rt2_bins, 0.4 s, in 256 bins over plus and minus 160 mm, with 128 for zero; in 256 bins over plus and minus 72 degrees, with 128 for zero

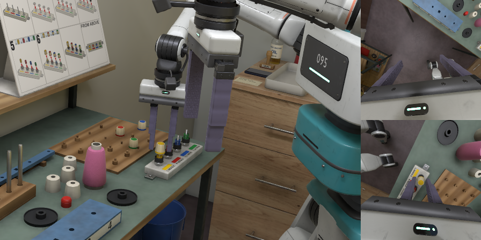R 434 -225 78, 0 0 -100, 96 -29 0, 35. L 496 290 342, 0 0 -100, 0 -100 0, 128. Camera 775 1157 696, -25 -90 -36, -97 23 11

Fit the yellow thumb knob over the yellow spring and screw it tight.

0 128 128 128 128 128 179 186 128 128 128 128 128 128 0
